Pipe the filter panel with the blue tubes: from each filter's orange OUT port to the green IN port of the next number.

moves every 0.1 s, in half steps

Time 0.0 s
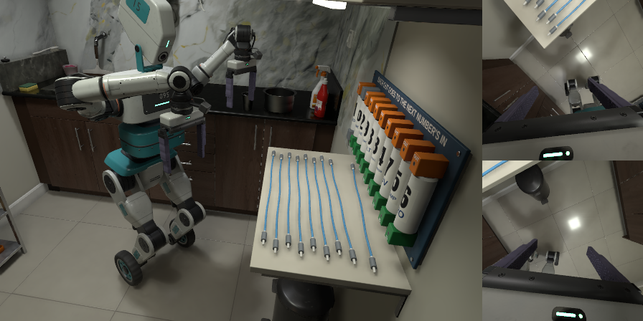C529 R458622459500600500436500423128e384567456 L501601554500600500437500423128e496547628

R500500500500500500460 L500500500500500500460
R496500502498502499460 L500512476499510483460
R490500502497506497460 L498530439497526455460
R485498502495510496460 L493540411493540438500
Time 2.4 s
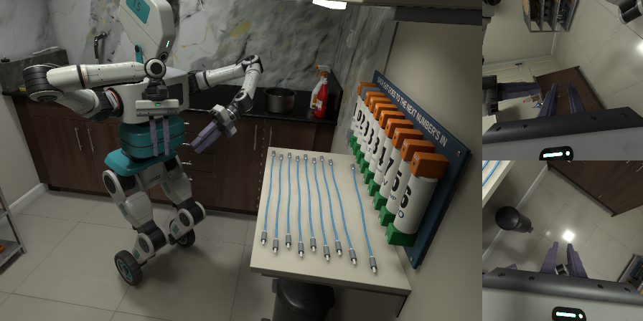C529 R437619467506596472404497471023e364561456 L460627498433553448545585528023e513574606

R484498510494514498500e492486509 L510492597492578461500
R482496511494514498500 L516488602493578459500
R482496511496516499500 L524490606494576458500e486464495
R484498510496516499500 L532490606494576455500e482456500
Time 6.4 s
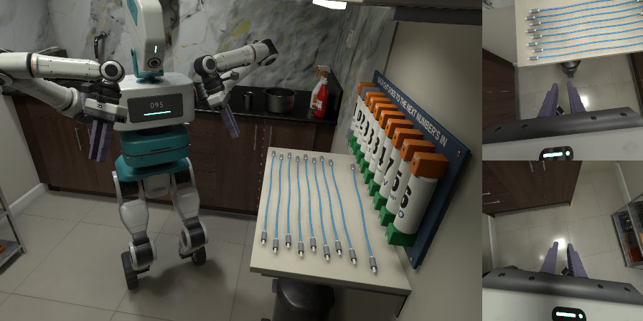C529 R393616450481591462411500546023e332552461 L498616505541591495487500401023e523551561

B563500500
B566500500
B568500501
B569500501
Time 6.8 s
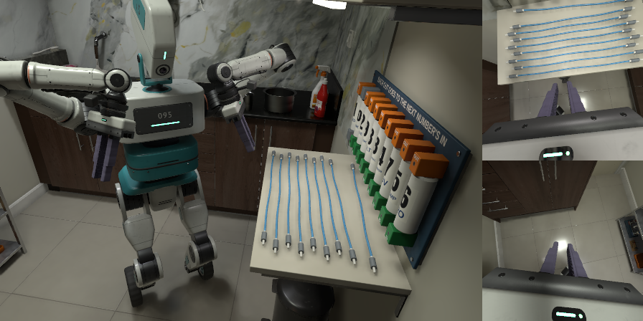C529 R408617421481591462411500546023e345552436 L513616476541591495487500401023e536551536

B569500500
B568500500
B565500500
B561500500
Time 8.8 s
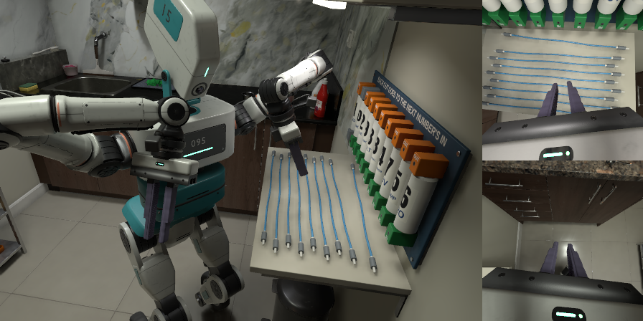C529 R460617369490591459403500524023e395552367 L549617447541591505511500401023e562551505

B500500572
B500500576
B500500578
B500500579
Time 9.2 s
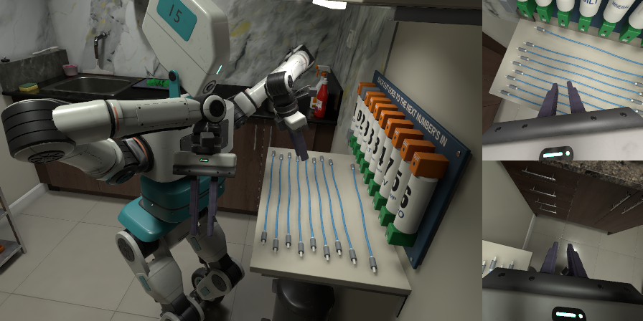C529 R484617375500591458400500501023e421552358 L553617472539591514533500406023e552551531

R501500498 L500500500 B500500579
B500500578
B500500576
B500500572
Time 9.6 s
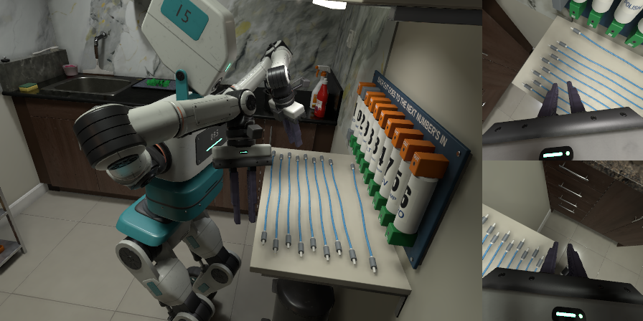C529 R507617387510591459403500477023e450552356 L551617497535591523555500416023e536551554

B500500566
B500500560
B500500553
B500500544
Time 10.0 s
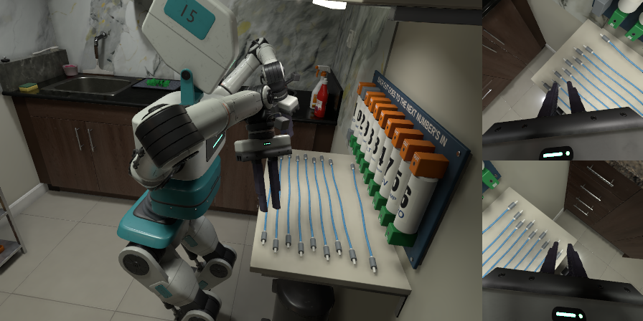C529 R522617399517591461408500460023e472552358 L545617515530591528568500427023e519551569

B500500535
R498500499 L501500498 B500500526
B500500517
R498500499 L500500497
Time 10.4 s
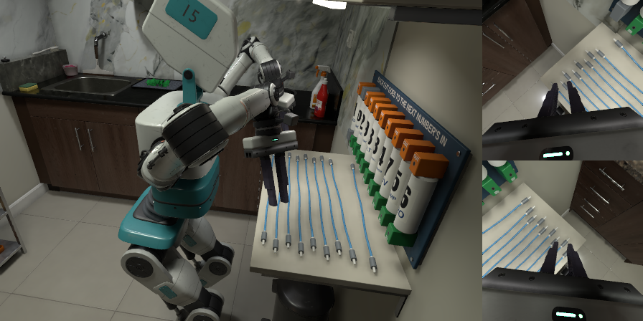C529 R527617404519591463411500454023e482552361 L543617522528591531573500432023e511551575

hold
hold
hold
hold
R524510497501510498500 L526510501500492500500
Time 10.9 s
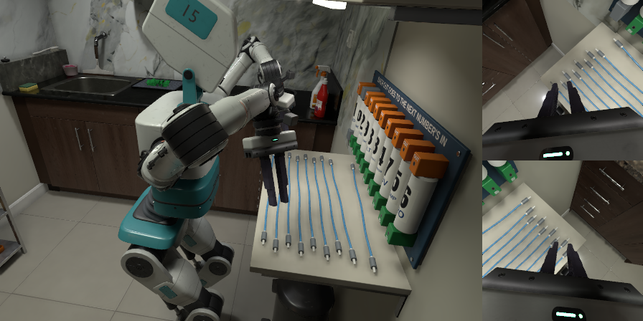C529 R526617404519591463411500454023e482552361 L543617521528591531573500432023e511551574

R550522491501520498500 L552520501498482499500
R576532487500530500500 L579530501498472499500
R588534484498538499500 L594534502500466497500e541512459
R595534485498542499500 L601536501501462498500e546514450
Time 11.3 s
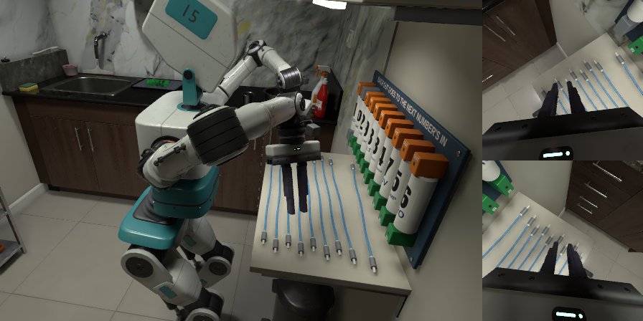C529 R538622402513591460404501471023e492554366 L555621521523591534583500445023e519554568

R595534485498542499500 L602536499501460498500e550520443
R597536487500542500500 L602536496500460500500e550526437
R593536488500538500500 L596536497500464500500e548530436
R573536490500528500500 L576536495501474498500
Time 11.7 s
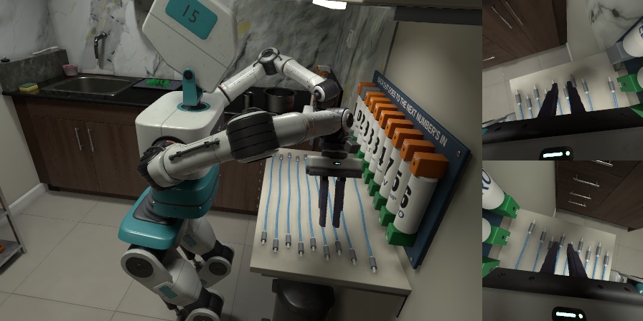C529 R562630398497590458400499506023e507560378 L580630521510591541597501475023e530559555

R551534494500516497500 L552534495500486497500
R524522497 L527520497
R507506501
hold
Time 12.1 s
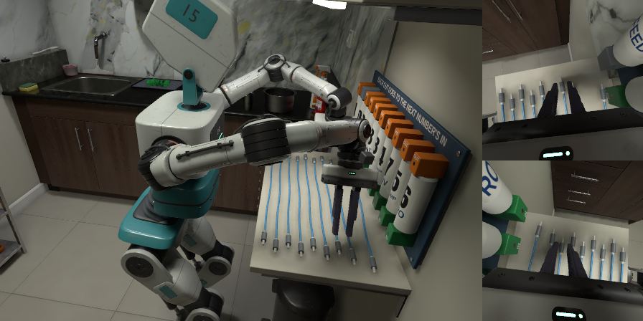C529 R568635397494590458401500513023e512564382 L587635521508591542598500481023e534563550

hold
R503520500 L497522500500496500500
R502540501 L496540502500492500500
R500544500 L499544502500492500500
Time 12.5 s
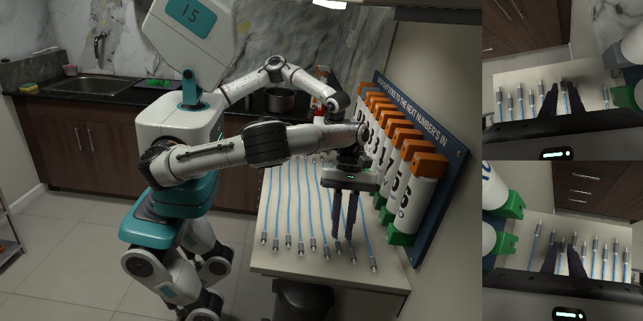C529 R568639398495590458401500513023e513565382 L586639521507591542599500484023e535565550

R500536500 L499538502500494500500
R500532500 L497532500
R500528500 L500528500
R500516500 L500516500
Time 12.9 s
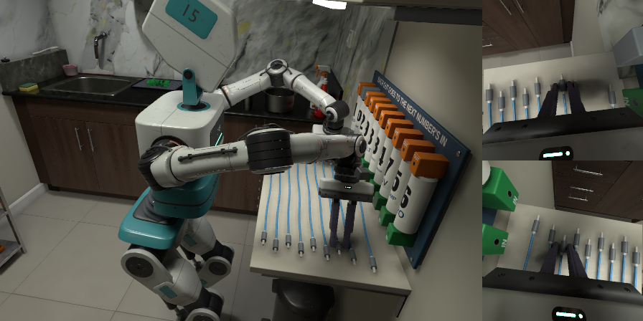C529 R568646398495590458401500513023e514568381 L586646521506591542599500487023e536568550

hold
hold
R500506500502500501477 L500506500499500502477
hold
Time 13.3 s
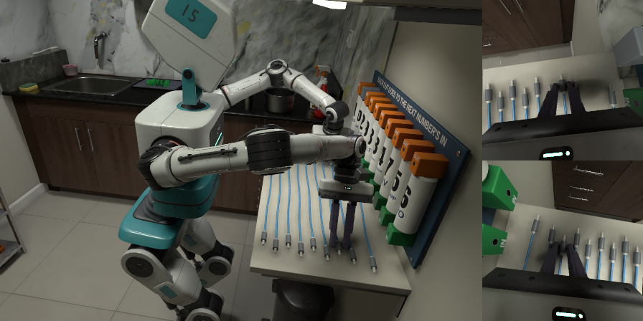C529 R568646398495590458401500513023e514569381 L586646521506591542599500487023e537568550

hold
hold
hold
hold
R502486501501498498500e493486502 L500488500500502500500
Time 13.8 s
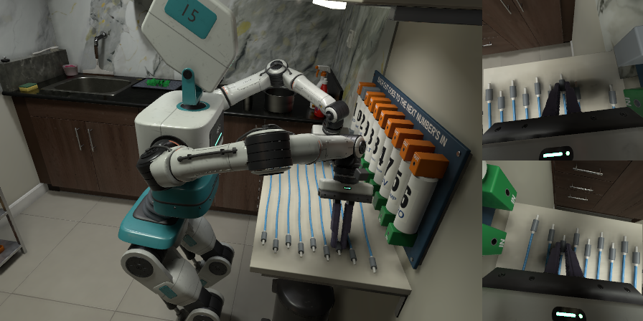C529 R568646398494591458401500513013e514569381 L586646521506591542599500487013e536568550

R499450504500494497500 L497456497500506497500
R498412511498482493500 L494430492498518493500
R498392520501466487500 L493426486496534486500e465454531
R502394528502454483500 L496440478495546482500e462458544
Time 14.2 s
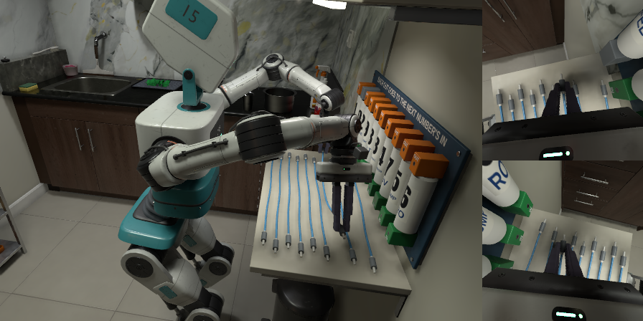C529 R568630400506591458400506498013e508560379 L585634519517591539596494473013e531561554

R507406538503448479500 L497460468492554479500e464474553
R510416549504446477500 L496472459489556479500
R509422559509444478500 L495476451486558480500
R511422566510444480500 L494478444482558481500
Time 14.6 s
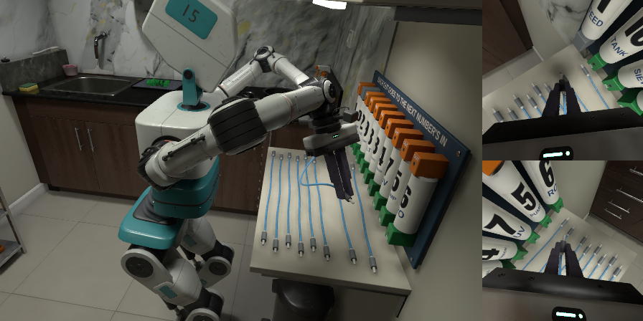C529 R570611410536588470411523460013e497553373 L584627511544588519574476437013e524558566

R513424570512444481500 L495480439478556483500
R515428574515444483500e474500475 L496482438476556485500
R515430571517446483500 L496484438475556486500
R516430570519446485500 L495488439472556489500
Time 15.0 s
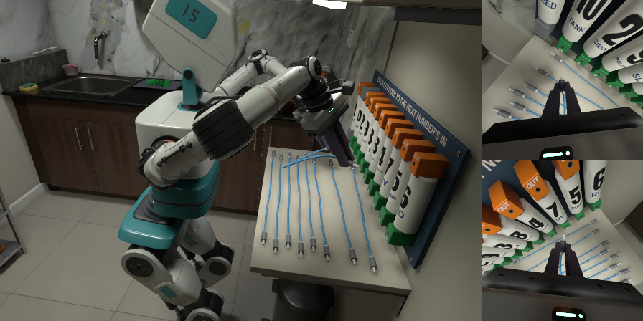C529 R572594426555584499439539431013e492553367 L583623497555582482538457418013e519565579

R515432571519444487500 L493490441470556492500e479552554
R515432571519446490500 L495492442467554495500e486554543
R517430571521446492500 L498490445467554498500e496556531
R531442559517454493500 L513490452470546498500
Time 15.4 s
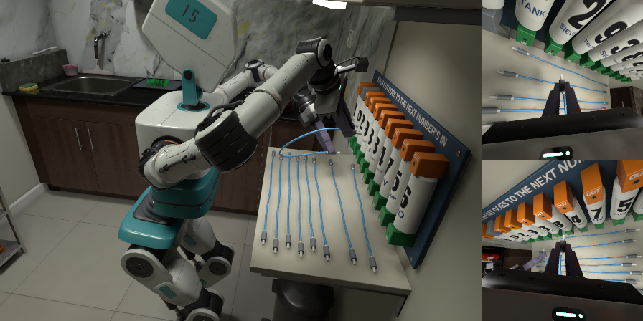C529 R576579442554577534474554420013e495557366 L582621484542571443502437423013e517576588

R549462538512468495500 L537494464480532498500
R545480518507482498500 L540498476490518499500
R524492506 L519498487496508499500
L503498497
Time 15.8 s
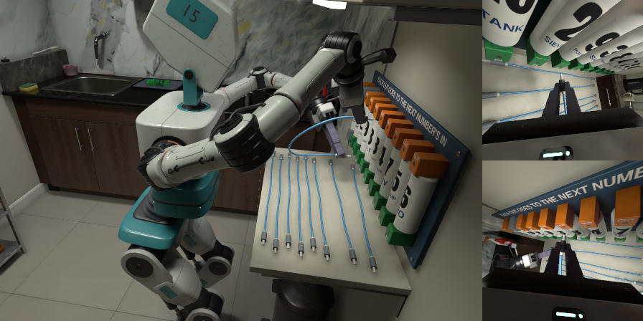C529 R584574447549574547488559420013e502559371 L588620479532564430490429430013e521582586

hold
hold
hold
hold
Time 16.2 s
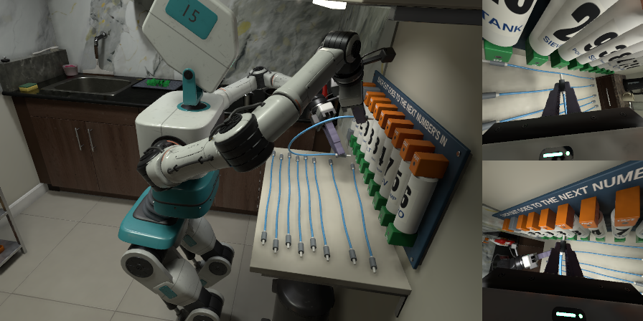C529 R584573447549574546488559420013e501559371 L588620479533564430490429430013e521582586

hold
R517500499 L517500496
R535500499501500498500 L532498494
R538500499 L535500493
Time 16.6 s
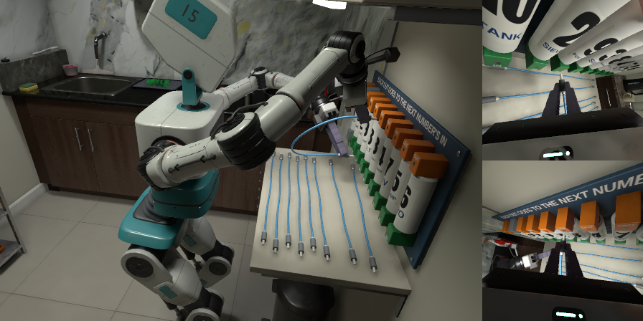C529 R587573447549573547488559420013e503559373 L591619478533564430490429430013e523582584

R531498495500502497500 L528500495
R529498494 L530498497500498497500
R540498490498504496500 L541498496498496496500
R552498490501506493500 L548498497500494494500
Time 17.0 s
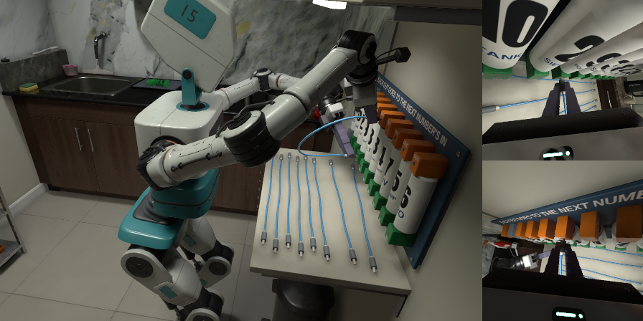C529 R592573447549574546488558420013e506560377 L596619477533564431490429430013e526583581

R559498488501508490500 L556496496498492493500e513496482
R557498486 L552496495e506494490
R547498488 L548498497e501494496
R534498492504506490500 L534498498495494493500
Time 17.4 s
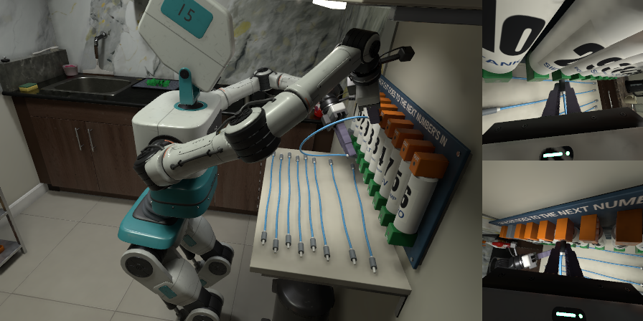C529 R593573446549575545488557419013e508560379 L597619477532565431490430429013e527582579

R518500495504504493500 L517500499
R505500497504502495500e486494482 L506500500495496496500
R498502499503502497500 L497500500498500499500
R497502500 L497500500
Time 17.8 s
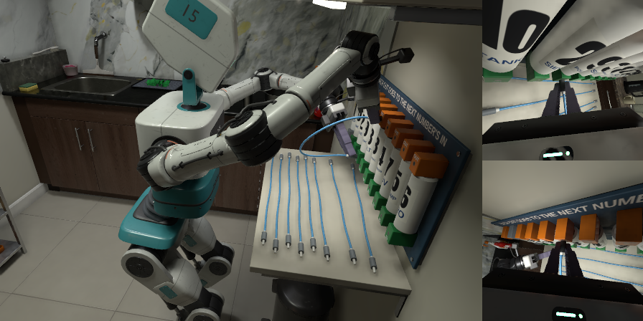C529 R593573446550573547489559420013e506559376 L597619477532564430490429430013e526582581

L497500500
R498502499499500502500
hold
hold
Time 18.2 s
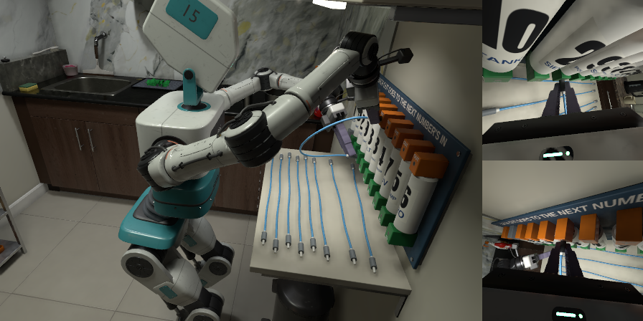C529 R593573446550573547489559420013e505559376 L597619477533564430490429430013e526582581

R496502499499500502510 L494500500500500500510
hold
L494500500
hold
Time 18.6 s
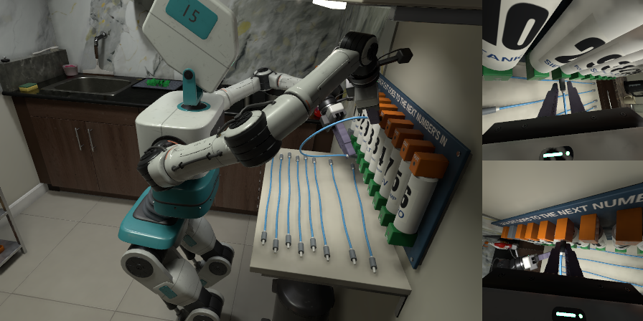C529 R593573446550573546489559420017e505559376 L596619477533564430490429430023e526582581

hold
hold
R497496497500502500500 L499498504
R479490479501506498500 L486486525502494501500
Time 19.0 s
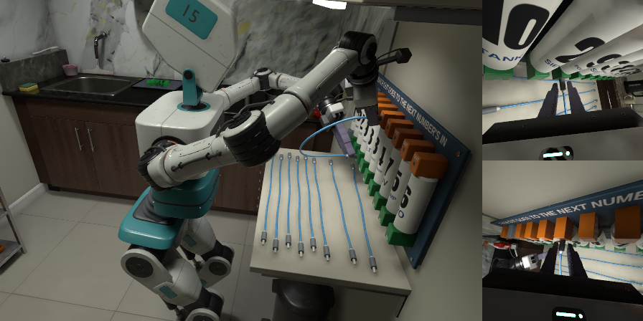C529 R592573446550573546487559420023e505559376 L596619478533564431490429430023e525582582

R458490457500514497500 L469476547506486500500
R446518434494530498500 L464482556513470498500
R450554421493544499500 L470500556518456497500
R458578421490552502500 L478514552521448500500
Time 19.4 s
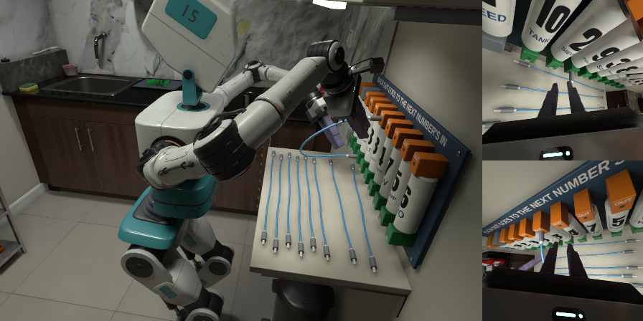C529 R581580431562573529468556424023e494559363 L589617490550570448508437423023e516576589

R463584427485554505500 L480522547524444503500
R463580436482554511500e479478503 L480522544524444506500e507440458
R464572441483554517500 L481520542525442508500
R464568447483554522500 L481520542523442513500
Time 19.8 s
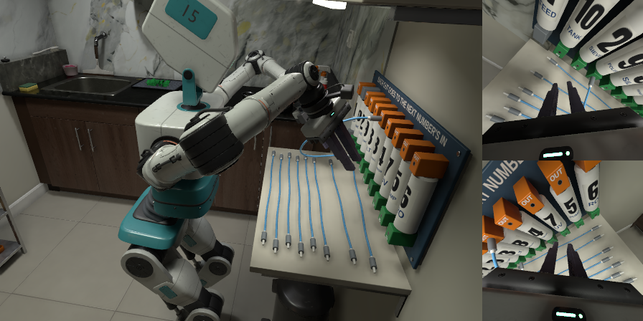C529 R573596417559580494435543437023e488556361 L585621500560578486544453424023e517565581

R464570450485554524500 L480522541524444515500
R464572450487554523500 L480522538521444518500
R466574448489554525500 L480522535520444523500e527468420
R466576448493556526500 L480524535517444526500e526480425
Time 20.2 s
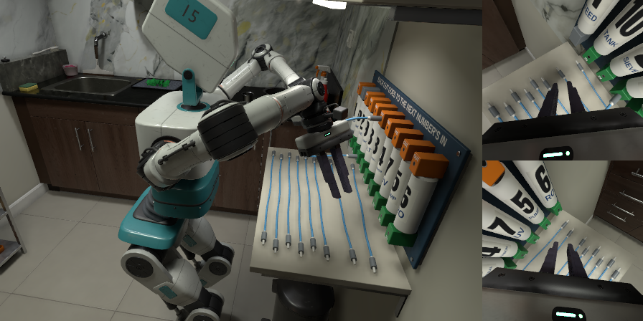C529 R566612406535587466409524467023e494553369 L580626508546586522578473444023e523556565

R467576450496556526500 L481522534513446528500e528494434
R466576451497554527500 L479522532510446531500e528506447
R469574454500552527500 L481524531509450529500
R484570464503542521500 L493532523504460522500
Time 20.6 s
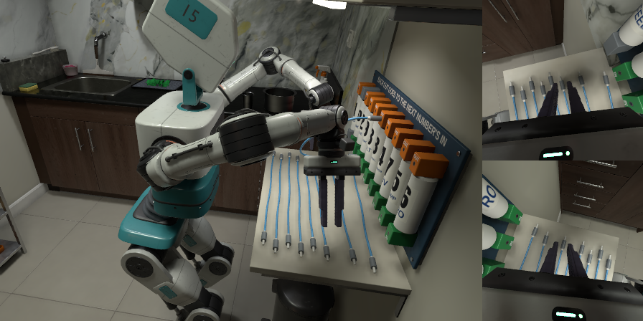C529 R559629395502590457400505506023e502558373 L576631515514590541597495478023e529557553

R498558475502528513500e526526510 L505534515502474515500
R502534489502512507500 L506522508501488508500
R501510496
R500500500500500500500
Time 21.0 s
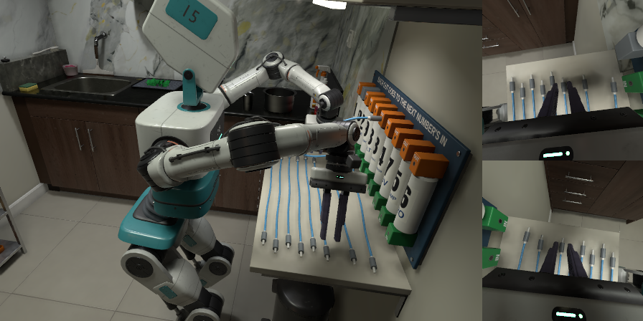C529 R559635393494591459401500515023e506562374 L577635517505591542599501486023e532561550

hold
hold
R500520500 L501520498
R500538500 L501540498
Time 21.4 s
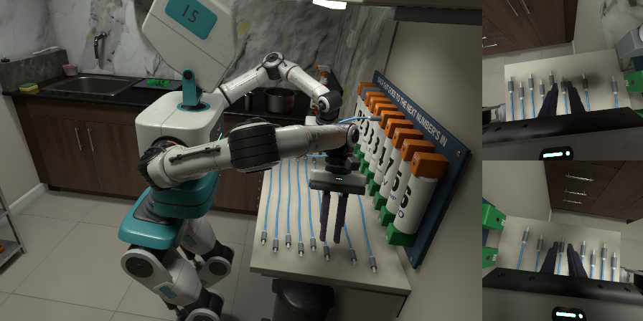C529 R559638393493591458401500515023e506563374 L577638516506591542599500486023e533561550

R502542501 L502544501
R502536501 L502536501
R500530500 L500530500
R500526500 L498526499
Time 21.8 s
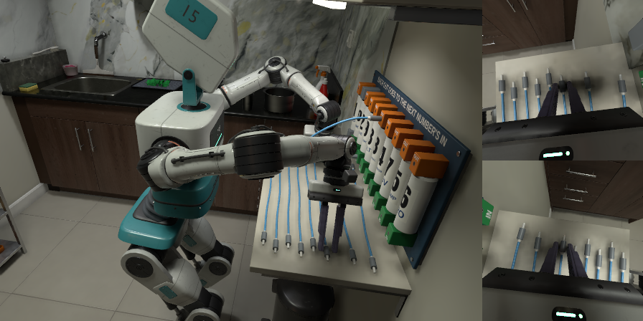C529 R559646393494591458401500515023e508566373 L577646516506591542599500486023e535565550

R500516500 L498516499
hold
hold
R500504500500500500477 L500504500500500500477
hold
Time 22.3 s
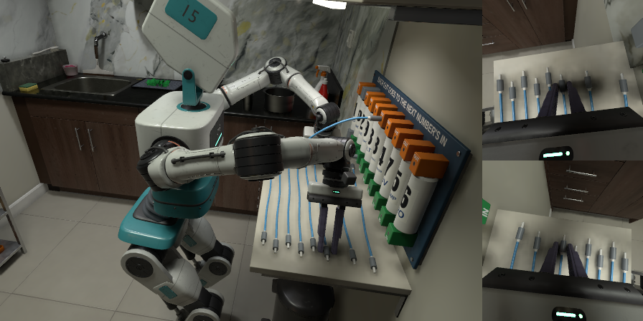C529 R559646393494591458401500515023e509567373 L577646516506591542599500486023e535566550

hold
hold
hold
hold
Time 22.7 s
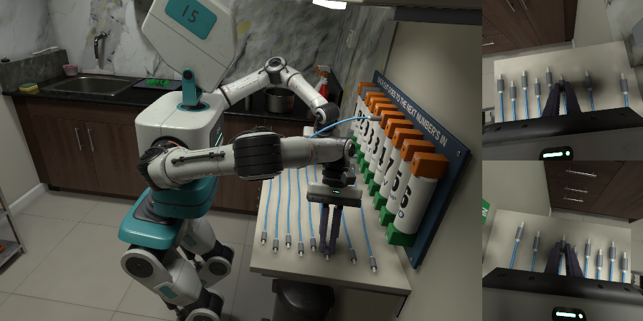C529 R559646393494591458401500515013e509567373 L577646516506591542599500486013e535566550

R502486501501498498500 L502484501498502499500
R499454507500494497500 L500446500500506497500
R501428520499482492500 L499408502498518493500e469452518
R508428536499464483500 L500392500496534486500
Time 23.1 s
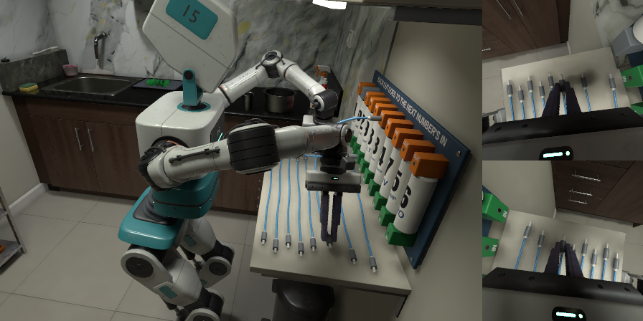C529 R560636396503591458400505505013e506563373 L577633516514591540597496476013e531560552

R516444551500452476500 L505394497495546482500
R521464564503446473500 L509408492492552482500
R523476574507442471500e470486479 L509418487489556482500
R524478582511442472500e473492476 L509422478489556482500
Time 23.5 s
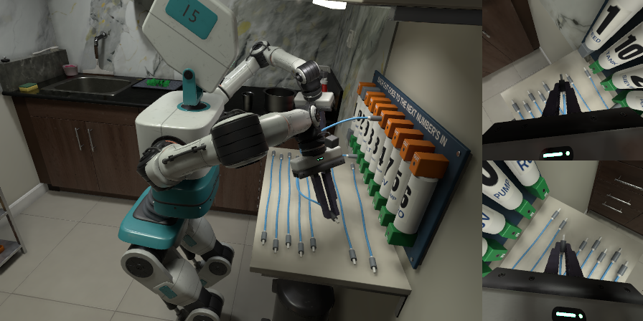C529 R564628411537587469410526464013e499558370 L579613514540589522578480441013e521554565

R526478589515442474500e477504472 L508422473486554482500
R527482590518444473500e481518467 L509426468483554485500
R528486589521444473500e483530461 L509430468482556487500
R527488588524444476500e487540457 L511432467481556488500
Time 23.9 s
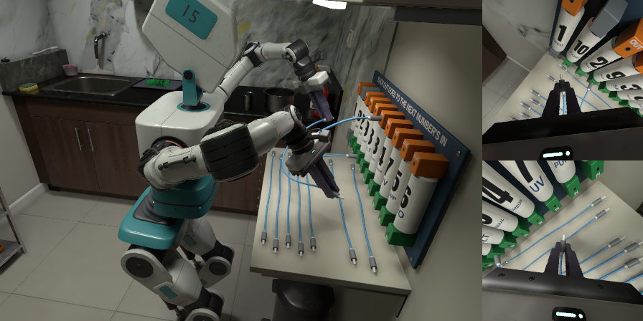C529 R570624430561579502439548437013e495561364 L581596508553584491545464418013e514556578

R528490589528444480500e492548458 L509432465480554490500
R527492593530444481500e498552466 L509434465478554494500
R529490600533446484500e511556478 L511432467477556496500
R532486608536446486500e528556495 L515430465476558497500
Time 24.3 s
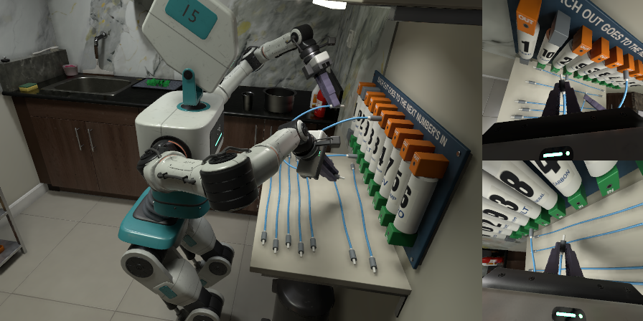C529 R576622452561566545475569432013e496571357 L583581500545578456507448415013e513562584

R546486593531454490500e539550510 L526440467480550498500
R560490558522470493500e542540521 L545460473487534499500
R553494528513484498500e534530519 L543480482493518499500
R527498508 L522492490
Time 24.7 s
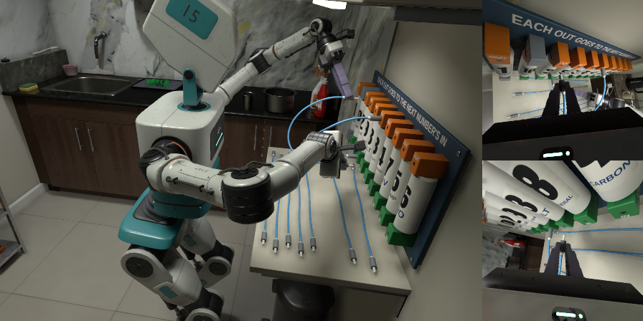C529 R586620463552556565491579439013e504580360 L591574495533573441488441420013e520564578

R506500502 L504498498
hold
hold
hold
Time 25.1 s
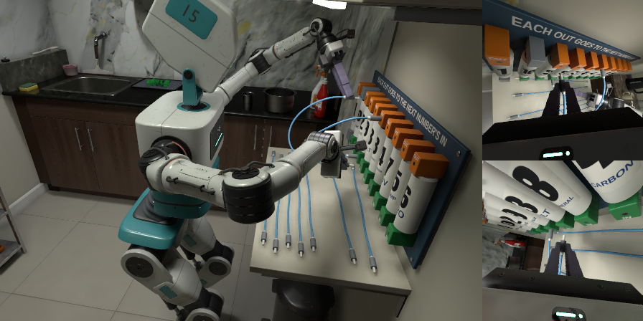C529 R586620463552556565491579439013e504580361 L591574495534573441488441420013e520564578

hold
R500502497
hold
hold
hold
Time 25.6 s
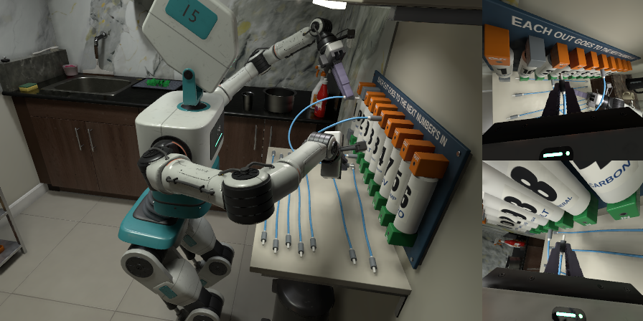C529 R586620463552556565491579439013e504580361 L591574495534573441488441420013e520564578

R513498501 L513498498
R526496501 L525496493
R527498500 L528498493
R523498499 L522500496
